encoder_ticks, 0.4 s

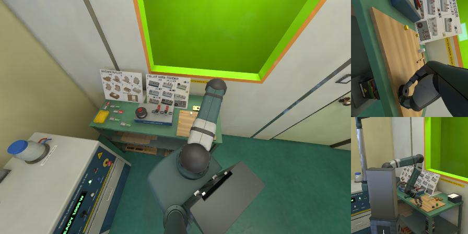R joints 57 74 135 -74 -40, 235 -285 879, -20 -41 -89, 90 -43 0, 14, tips 15 26 124, 16 67 124, 6 43 72. Torso joints 857. Base. Head -35 56. Camera -2 132 1797, 46 -32 -83, -57 -82 0
2693,2887,3590,1209,1588,14,15,26,124,16,67,124,6,43,72,857,0,0,2048,1651,2684

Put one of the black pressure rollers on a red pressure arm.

2692,2893,3585,1206,1590,24,15,23,124,15,73,125,6,43,74,857,0,0,2048,1651,2684
